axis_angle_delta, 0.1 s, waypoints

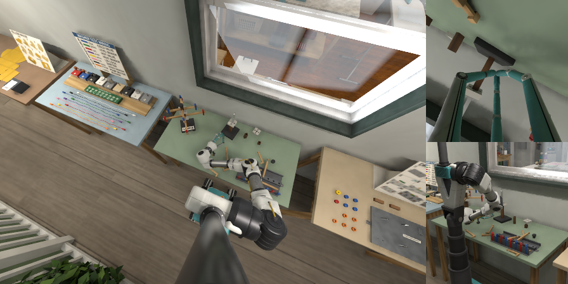R 552 155 63, 92 -19 -33, 20 98 0, 1, tips 0 -9 200, 4 1 200, -6 3 201. Base. Camera 36 21 1179, 35 15 -92, 39 -92 0

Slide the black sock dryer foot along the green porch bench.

position: 0.0 0.0 0.0; rotation: 0.37 0.92 -0.12 0.7; gripper: 0.0; thumb: 0.0 0.4 0.0; index: -0.2 0.0 -0.1; middle: 0.3 -0.2 -0.1
base: 0.0 0.0 0.0
